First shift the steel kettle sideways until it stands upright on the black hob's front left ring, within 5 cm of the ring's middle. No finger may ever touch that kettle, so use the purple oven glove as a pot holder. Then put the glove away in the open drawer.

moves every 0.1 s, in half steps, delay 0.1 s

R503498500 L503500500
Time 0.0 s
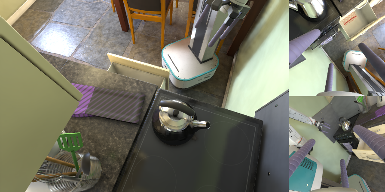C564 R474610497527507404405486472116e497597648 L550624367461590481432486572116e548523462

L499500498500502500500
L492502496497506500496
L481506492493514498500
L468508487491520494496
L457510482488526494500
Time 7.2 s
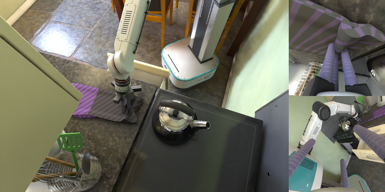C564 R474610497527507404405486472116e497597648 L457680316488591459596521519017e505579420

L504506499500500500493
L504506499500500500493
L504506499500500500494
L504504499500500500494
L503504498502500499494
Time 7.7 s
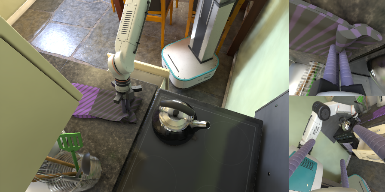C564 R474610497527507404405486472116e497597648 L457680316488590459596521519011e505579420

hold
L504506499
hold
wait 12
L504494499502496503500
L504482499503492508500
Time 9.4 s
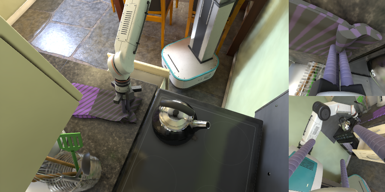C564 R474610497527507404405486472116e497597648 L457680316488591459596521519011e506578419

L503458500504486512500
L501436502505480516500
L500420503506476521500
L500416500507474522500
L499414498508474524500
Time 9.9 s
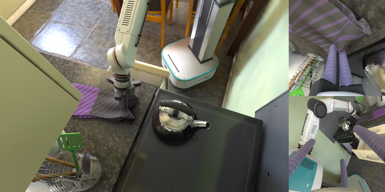C564 R474610497527507404405486472116e497597648 L457665316481590460587534536010e509567422

L502416499508474524500
L503416498508474524500
L505414494508474524500
L512416489507474522500
L513418488507472522500
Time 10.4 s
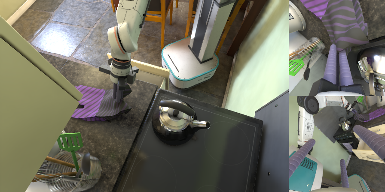C564 R474610497527507404405486472116e497597648 L457642314471587460565549558010e515555426

L517418482508472524500
L522418479508474524500
L528418474507474522500
L533420471507474522500
L537420465508474524500
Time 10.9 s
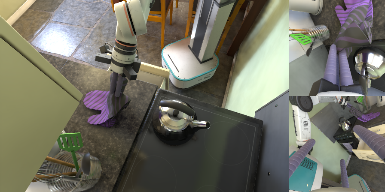C564 R474610497527507404405486472116e497597648 L462619309463582457536555575010e521547427

L541420462508474524500
L543422461507474522500
L542424459505474524500
L542430459505472524500
L543436461506470521500
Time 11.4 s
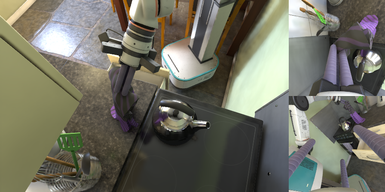C564 R474610497527507404405486472116e497597648 L473598298456576452503555584010e528542423

L541448462505470516500
L539458461506470515500
L536464461505468514500
L537470463504466512500
L537476465504466512500
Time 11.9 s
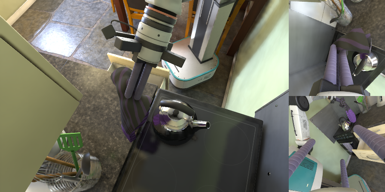C564 R474610497527507404405486472116e497597648 L484586287460573444470548583010e528544419

L535482467504466512500
L535488467504466509500
L532492466505466506500
L531494467505464506500
L533494468505464506500
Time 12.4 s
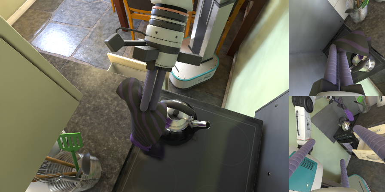C564 R474610497527507404405486472116e497597648 L492583279472572437444541572010e525550415

L533494468505466506500
L533494471505466506500
L531496472503468508500
L528496474503472508500
L521496484504480505500
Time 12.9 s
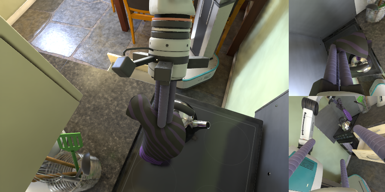C564 R474610497527507404405486472116e497597648 L501582270489575434421533551010e525558406

L514496492501488502500
L508494497500494500500
hold
L502498503
hold
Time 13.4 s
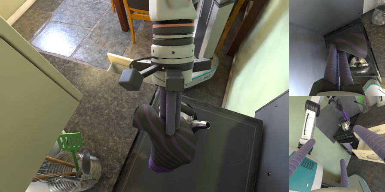C564 R474610497527507404405486472116e497597648 L504581267495576435415531543010e527561401

hold
hold
hold
hold
hold
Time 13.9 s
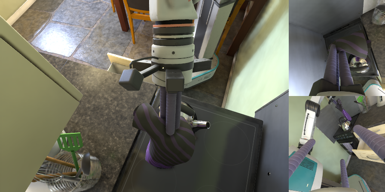C564 R474610497527507404405486472116e497597648 L504582267495576435415531543010e527561401

hold
hold
hold
hold
hold
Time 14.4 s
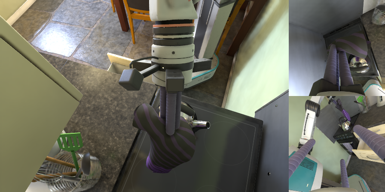C564 R474610497527507404405486472116e497597648 L504582267495576435415531543010e527561401

hold
hold
hold
hold
hold
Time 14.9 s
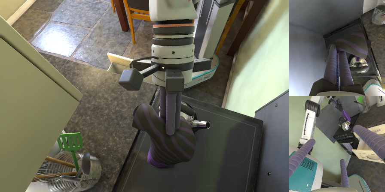C564 R474610497527507404405486472116e497597648 L504582267495576435415531543010e527561401

hold
hold
hold
hold
hold
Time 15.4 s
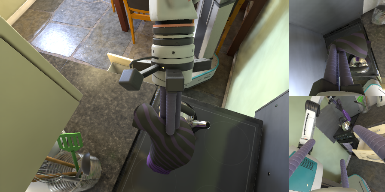C564 R474610497527507404405486472116e497597648 L504582267495576435415531543010e527561401

hold
hold
hold
hold
hold
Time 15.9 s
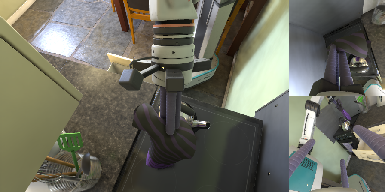C564 R474610497527507404405486472116e497597648 L504582267495576435415531543010e527561401

hold
hold
hold
hold
hold
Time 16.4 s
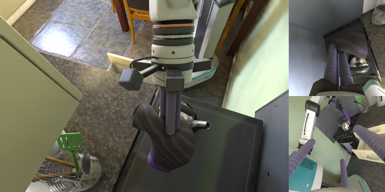C564 R474610497527507404405486472116e497597648 L504582267495576435415531543010e527561401

hold
hold
hold
hold
hold
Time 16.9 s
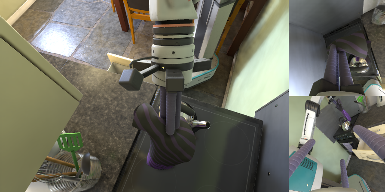C564 R474610497527507404405486472116e497597648 L504582267495576435415531543010e527561401

hold
hold
hold
hold
hold
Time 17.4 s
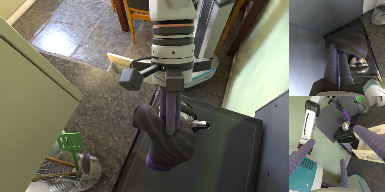C564 R474610497527507404405486472116e497597648 L504582267495576435415531543010e527561401

hold
L507502512
L512508526503500498500
L520514547510500493500
L527522567513500490500
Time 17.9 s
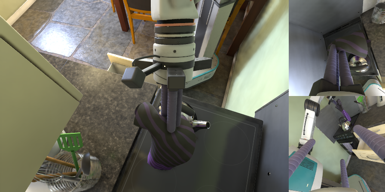C564 R474610497527507404405486472116e497597648 L505583269495576435415531543010e525560404

L532526576516500491500
L534528579517500490500e481484552
L536530578516498488500e483486550
L537532577516498488500e483490550
L537532577516500488500e481492549
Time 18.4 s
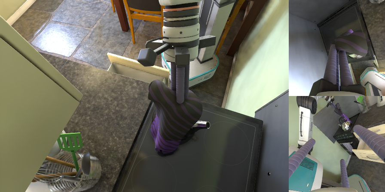C564 R474610497527507404405486472116e497597648 L512591289502584445418533548010e518555420

L536530575516500491500e484494549
L536530575516500491500
L538534574513500490500
L538538571513500490500
L535544567513500490500
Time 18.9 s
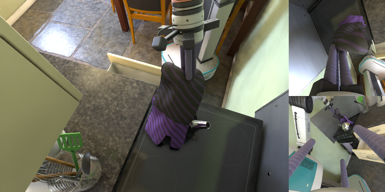C564 R474610497527507404405486472116e497597648 L521600310509589456422534552010e514553436

L529554556513500490500
L525562547514500492500
L518568531512500493500
L514570519508500494500
L511572514508500494500
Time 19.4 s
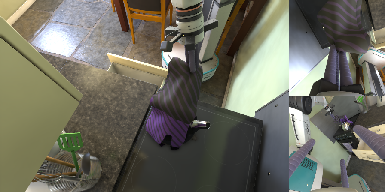C564 R474610497527507404405486472116e497597648 L528618325516593467425533557010e509557444

L508568511506500495500
L506550508505500496500
L505532506
L505514504
L504502502
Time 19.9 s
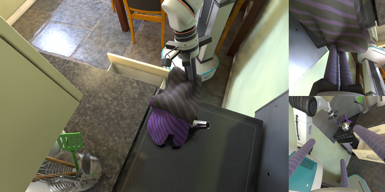C564 R474610497527507404405486472116e497597648 L529632327520594471426534558010e507561443

hold
hold
hold
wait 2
L503500500502502499540
L503500500502502499540
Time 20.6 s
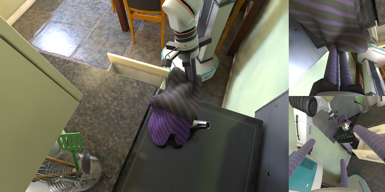C564 R474610497527507404405486472116e497597648 L529632327520594471426534558010e507561443

L502498499501500502540
L502498499501500502534
L503500500500500500500
hold
hold
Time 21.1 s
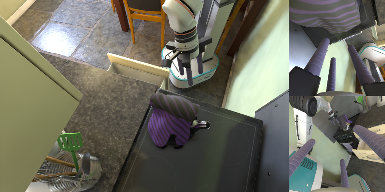C564 R474610497527507404405486472116e497597648 L529632327520594471426533559061e507561442

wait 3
L502496499498500501503
L500486497498502504500
L499470496498506507509
L497450492497510510500
L493434488494514512510
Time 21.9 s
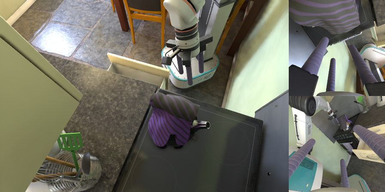C564 R474610497527507404405486472116e497597648 L529629327516594470427532560069e508558443

L489426478490518517500
L481434467490522520504
L470468453491522522500
L461502441493522520500
L462524439492518516500
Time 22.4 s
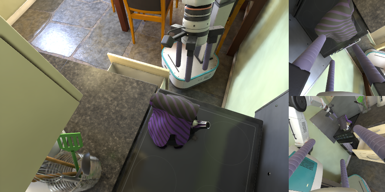C564 R475610497527507404405486472116e497597648 L522613318493592461435525571083e520545438

L468532447492514513500
L479526466494510509500
L491512482495506506503
L498504494
hold
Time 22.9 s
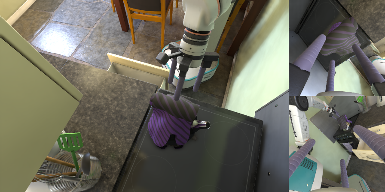C564 R474610497527507404405486472116e497597648 L516619307481589458440523577083e522545430

hold
hold
hold
hold
L502508496
L498520491
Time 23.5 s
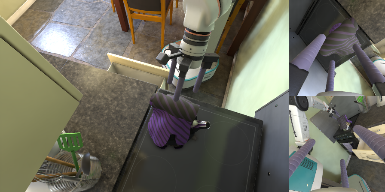C564 R474610497527507404405486472116e497597648 L516620307481588457440524576086e522545430

L496536481
L494546475
L494546475
L496542478
L495534484
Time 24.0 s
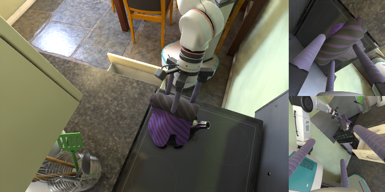C564 R474610497527507404405486472116e497597648 L514631301481589458440524576086e521549424

L495530486
L496524488
L497520490
L500510493
hold
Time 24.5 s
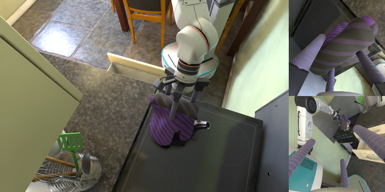C564 R474610497527507404405486472116e497597648 L512638298481589458440524576086e520554419

hold
L503498500501500502490
L502498499501500502490
L502498499498500501490
L500498500497500500490
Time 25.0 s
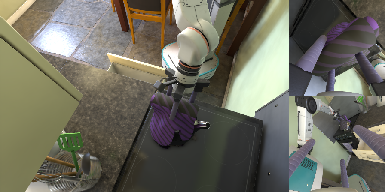C564 R474610497527507404405486472116e497597648 L513638297480589458440523576077e520554418

L501496502500500500490
L501496502500500500490
L502498499500500500490
L503498500500500500490
L503498500500502500490
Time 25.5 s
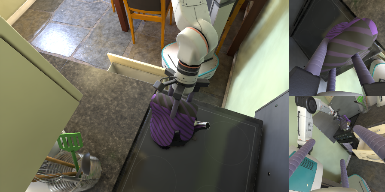C564 R474610497527507404405486472116e497597648 L512638297481589458439523576059e520554418

L503498500500502500490
L503498500498500501490
L503498500498500501490
hold
hold
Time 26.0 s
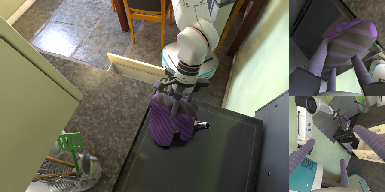C564 R474610497527507404405486472116e497597648 L512638297480589458439523576057e520554418

hold
hold
L501498502
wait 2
L502486503
L504474502
L508458497
L516450495
L537454493497500500500
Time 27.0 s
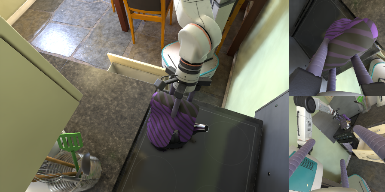C564 R474610496527507404405486472116e497597648 L514633296480589458440522576056e522552419

L555468484
L567482475
L571492472497500500490
L570492473
L569490476
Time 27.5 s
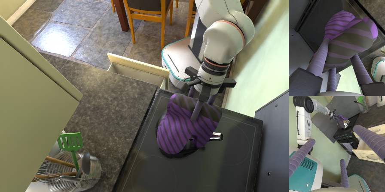C564 R475610496527507404405486472116e497597648 L529630291481589458440523577056e528549413

L569490476
L572490476
L572490476497500502500
L569490476
L565492477
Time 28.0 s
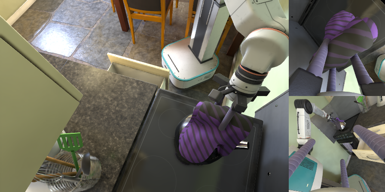C564 R474610496527507404405486472116e497597648 L549630283480589458440523577055e539547403

L562496479
L546504485
L530514493
L514518499
L507518502
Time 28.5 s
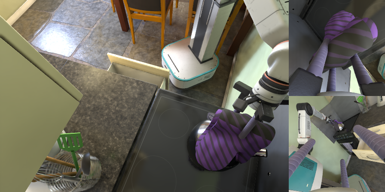C564 R475610497527507404405486472116e497597648 L561633278480588458440523577055e548548395

L505526504
L507532502
hold
L510528503
hold
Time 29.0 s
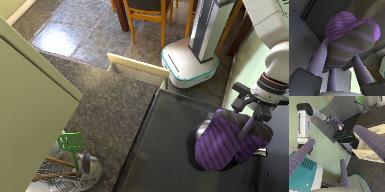C564 R474610497527507404405486472116e496597648 L561635278480588456440524576056e548548395

hold
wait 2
L507510502
L506498501
L506488501503498498500
L506478505505498496500
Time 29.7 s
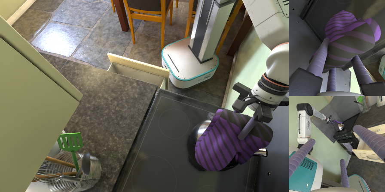C564 R474610496527507404405486472116e497597648 L562635278481589459440523577055e548549395

L505474506505500496500
L503474508508502497500
L503482508511500494500
L508492507512500493500
L506500508512500496500
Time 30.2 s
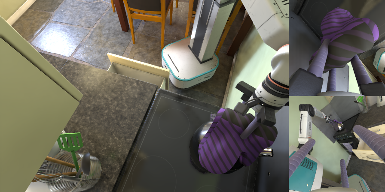C564 R475610497527507404405486472116e497597648 L562632278485593467441518579054e547551393

L506502508511500494500
L506504508511500494500
L505504506508500497500e490530480
L504506505506500498490e485534484
L502508506
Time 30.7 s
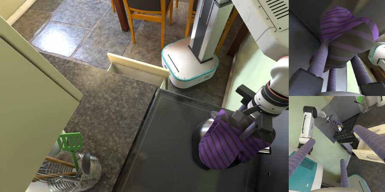C564 R475610496527507404405486472116e497597648 L563635279489597478442512580054e546557388

L505512506
L506516505
L508520501
L508522501
hold
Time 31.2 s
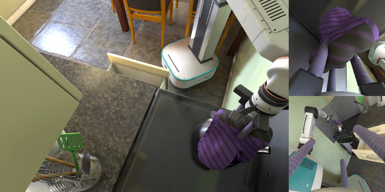C564 R474610497527507404405486472116e497597648 L562636279490597478442512581053e545560387

L511520502
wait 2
L508504501
L504490502
L504476502502500499500e489512496
L505464504e485516494
